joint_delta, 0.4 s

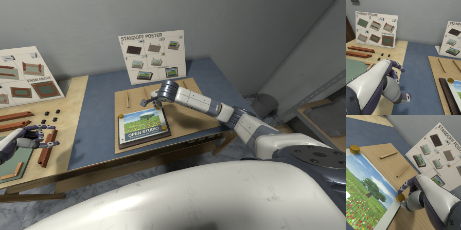R joints 44 26 -57 110 26 -84 46, 533 -42 69, 0 0 -100, 96 28 0, 5, tips 4 31 125, 26 59 126, 6 45 69, -10 42 62, -21 41 56. L joints 29 111 -63 125 9 -5 136, 428 401 150, 28 -58 -77, -90 -44 0, 38, tips 11 -9 124, 21 -88 125, 5 -36 72, -9 -34 63, -20 -35 59. Torso joints 705. Base. Head -15 56. Camera 119 -18 584, 54 -14 -83, -26 -97 0

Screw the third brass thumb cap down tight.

R500500500500500499500495t515507498i491493497m500500499r500500500l500500500 L501500499500500500500499t500500500i500501500m500500500r500501501l501500500 B500500500
